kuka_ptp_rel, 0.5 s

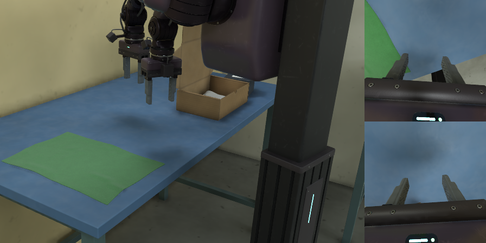R joints 102 3 -118 71 -68 20 69, 540 -8 148, -1 0 -100, 100 0 -1, 64. L joints 105 24 -113 128 -69 0 -4, 323 68 147, 0 0 -100, -25 -97 0, 64. Torso joints 770. Base. Camera -577 897 560, 65 -67 -37, -70 -71 5

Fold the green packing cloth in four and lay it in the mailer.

R: PTP_REL {A1 3.73, A2 -7.12, A3 -11.18, A4 -6.23, A5 8.68, A6 10.84, A7 -47.00}
L: PTP_REL {A1 -0.01, A2 -0.06, A3 0.02, A4 0.01, A5 -0.02, A6 -0.01, A7 0.07}
